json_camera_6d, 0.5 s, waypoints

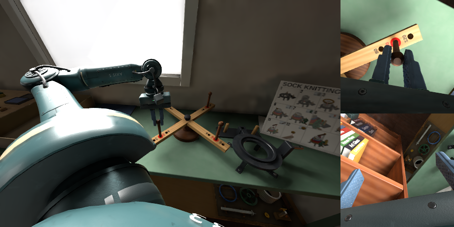R 449 98 -9, 0 81 59, -61 -47 64, 110. L -49 36 472, 6 88 47, -100 7 -1, 19. Base. Head 52 36. Camera 479, 0 -81 -59
{"right": {"position": [0.449, 0.098, -0.009], "rotation": [-0.791, 0.361, -0.495, -0.612, -0.466, 0.639], "gripper": 0.110}, "left": {"position": [-0.049, 0.036, 0.472], "rotation": [0.045, 0.471, -0.881, -0.997, 0.070, -0.013], "gripper": 0.019}, "base": [0.000, 0.000, 0.000], "head": [0.912, 0.630]}

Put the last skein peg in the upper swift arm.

{"right": {"position": [0.449, 0.097, -0.008], "rotation": [-0.791, 0.360, -0.495, -0.612, -0.465, 0.639], "gripper": 0.110}, "left": {"position": [-0.044, 0.025, 0.470], "rotation": [0.053, 0.436, -0.898, -0.999, 0.027, -0.046], "gripper": 0.001}, "base": [0.000, 0.000, 0.000], "head": [0.911, 0.630]}
